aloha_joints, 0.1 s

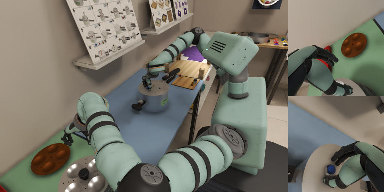R joints 133 56 -109 109 -127 95 -96, 549 -146 158, -1 -1 -100, 82 -57 0, 34, tips 13 16 104, 20 62 105, 5 63 105. L joints 135 97 -112 110 -125 83 -139, 542 385 217, 0 0 -100, -91 -41 0, 59, tips 12 -4 104, 18 -75 105, 3 -76 105. Torso joints 164. Base. Camera 113 611 685, 44 -70 -56, -87 -49 -5
[2.354, 1.687, -1.947, 1.914, -2.175, 1.455, -2.423, 0.73, 0.012, -0.004, 0.104, 0.018, -0.075, 0.105, 0.003, -0.076, 0.105, 2.314, 0.970, -1.905, 1.905, -2.217, 1.663, -1.671, 0.42, 0.013, 0.016, 0.104, 0.020, 0.062, 0.105, 0.005, 0.063, 0.105, 0.164, 0.000, 0.000, 0.000]

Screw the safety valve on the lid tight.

[2.353, 1.688, -1.947, 1.913, -2.174, 1.453, -2.424, 0.74, 0.012, -0.003, 0.104, 0.018, -0.076, 0.105, 0.003, -0.076, 0.105, 2.292, 1.025, -1.891, 1.956, -2.245, 1.557, -1.736, 0.33, 0.013, 0.020, 0.104, 0.020, 0.058, 0.105, 0.005, 0.058, 0.105, 0.164, 0.000, 0.000, 0.000]
